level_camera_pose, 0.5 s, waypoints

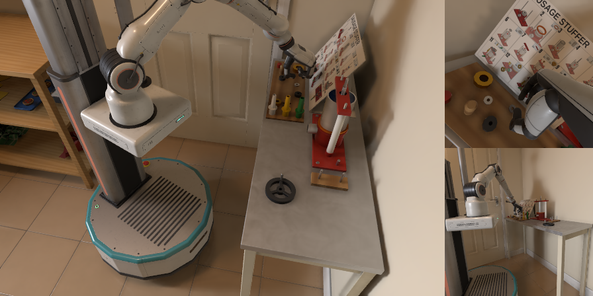R 342 812 1234, 0 100 0, 100 0 0, 12, tips 24 43 154, 25 90 157, 9 62 106, -14 57 94, -30 55 85. Base. Camera 1594, -1 71 70, 100 1 0
R585703559500600500600500500012t500500500i500500500m500500500r500500500l500500500 B500500500

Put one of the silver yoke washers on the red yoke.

R585712559500600500600500500012t500500501l501500500
